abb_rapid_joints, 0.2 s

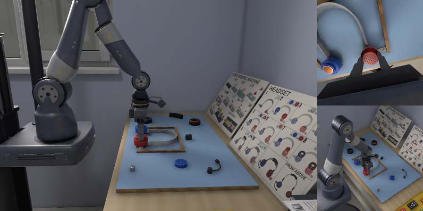R joints -5 30 116 1 35 4, 375 28 63, 0 0 -100, 0 -100 0, 42. Torso joints 494. Base. Camera 396 -834 409, 6 97 -25, 100 -6 1
MoveAbsJ [-4.7,29.5,116.2,0.6,34.5,4.3], vmax, fine, tool0;
g_MoveTo 42.5;
Set_torso [494.3];
Set_base [0.0,0.0,0.0];

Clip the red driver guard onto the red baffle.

MoveAbsJ [-4.8,30.1,116.2,0.5,33.9,4.4], vmax, fine, tool0;
g_MoveTo 32.1;
Set_torso [493.2];
Set_base [0.1,0.1,0.0];
